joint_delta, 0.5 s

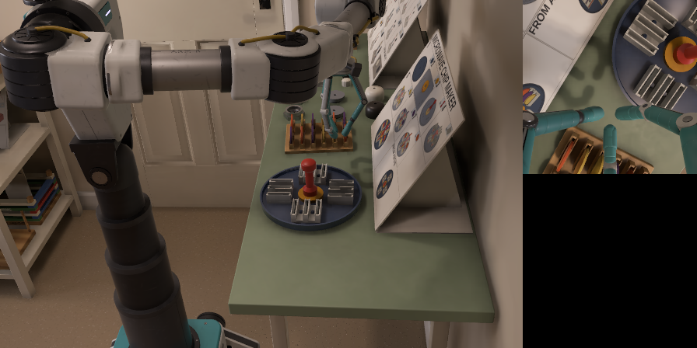R joints 83 -6 -90 66 -99 94 71, 482 180 956, 0 -13 -99, -100 0 0, 14, tips 0 -14 199, 12 7 198, -11 6 199. Torso joints 430. Base. Camera 477 -1017 1680, -13 81 -57, 99 9 -9

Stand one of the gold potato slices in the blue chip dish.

R499490492474494498476501t500500501i501500501m499500501 B500500500
